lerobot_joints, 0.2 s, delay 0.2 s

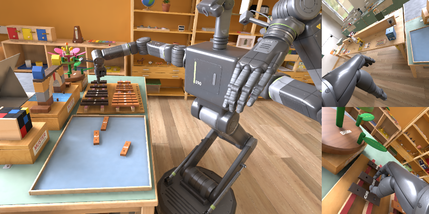R joints 93 94 -101 72 58 -83 104, 264 -781 76, 0 0 -100, -50 -87 0, 10, tips 16 29 124, 15 64 126, 6 44 68, -10 41 60, -22 40 54. L joints 97 65 -37 112 82 -113 38, 415 340 403, 0 0 -100, -100 0 0, 96, tips 15 12 123, 21 -106 124, 4 -106 125, -13 -107 122, -28 -104 102. Torso joints 216. Base. Camera 862 548 586, -60 -67 -44, -76 65 7
{"right_j1.pos": 92.8, "right_j2.pos": 93.8, "right_j3.pos": -101.4, "right_j4.pos": 71.8, "right_j5.pos": 58.3, "right_j6.pos": -82.9, "right_j7.pos": 104.2, "right_grip.pos": 11, "right_thumb_x.pos": 15.6, "right_thumb_y.pos": 28.9, "right_thumb_z.pos": 124.4, "right_index_x.pos": 15.3, "right_index_y.pos": 64.0, "right_index_z.pos": 126.1, "right_middle_x.pos": 6.4, "right_middle_y.pos": 44.3, "right_middle_z.pos": 67.6, "right_ring_x.pos": -10.3, "right_ring_y.pos": 41.3, "right_ring_z.pos": 59.9, "right_little_x.pos": -21.6, "right_little_y.pos": 40.2, "right_little_z.pos": 54.4, "left_j1.pos": 96.9, "left_j2.pos": 64.7, "left_j3.pos": -36.8, "left_j4.pos": 111.6, "left_j5.pos": 82.4, "left_j6.pos": -112.9, "left_j7.pos": 38.3, "left_grip.pos": 100, "left_thumb_x.pos": 15.1, "left_thumb_y.pos": 12.0, "left_thumb_z.pos": 123.1, "left_index_x.pos": 21.1, "left_index_y.pos": -105.7, "left_index_z.pos": 124.2, "left_middle_x.pos": 4.0, "left_middle_y.pos": -106.2, "left_middle_z.pos": 125.3, "left_ring_x.pos": -12.5, "left_ring_y.pos": -106.9, "left_ring_z.pos": 121.5, "left_little_x.pos": -28.1, "left_little_y.pos": -104.4, "left_little_z.pos": 102.2, "t1.pos": 215.6, "forward.pos": 0.0, "left.pos": 0.0, "turn_left.pos": 0.0}

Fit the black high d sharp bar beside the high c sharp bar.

{"right_j1.pos": 91.6, "right_j2.pos": 93.3, "right_j3.pos": -102.5, "right_j4.pos": 71.3, "right_j5.pos": 59.0, "right_j6.pos": -81.1, "right_j7.pos": 105.4, "right_grip.pos": 0, "right_thumb_x.pos": 16.1, "right_thumb_y.pos": 34.1, "right_thumb_z.pos": 123.3, "right_index_x.pos": 16.0, "right_index_y.pos": 58.0, "right_index_z.pos": 124.7, "right_middle_x.pos": 6.4, "right_middle_y.pos": 44.3, "right_middle_z.pos": 67.6, "right_ring_x.pos": -10.0, "right_ring_y.pos": 41.3, "right_ring_z.pos": 60.3, "right_little_x.pos": -21.2, "right_little_y.pos": 40.1, "right_little_z.pos": 54.8, "left_j1.pos": 96.9, "left_j2.pos": 64.7, "left_j3.pos": -36.8, "left_j4.pos": 111.6, "left_j5.pos": 82.4, "left_j6.pos": -112.9, "left_j7.pos": 38.3, "left_grip.pos": 100, "left_thumb_x.pos": 15.1, "left_thumb_y.pos": 12.0, "left_thumb_z.pos": 123.1, "left_index_x.pos": 21.1, "left_index_y.pos": -105.7, "left_index_z.pos": 124.2, "left_middle_x.pos": 4.0, "left_middle_y.pos": -106.2, "left_middle_z.pos": 125.3, "left_ring_x.pos": -12.5, "left_ring_y.pos": -106.9, "left_ring_z.pos": 121.5, "left_little_x.pos": -28.1, "left_little_y.pos": -104.4, "left_little_z.pos": 102.2, "t1.pos": 215.6, "forward.pos": 0.0, "left.pos": 0.1, "turn_left.pos": 0.0}
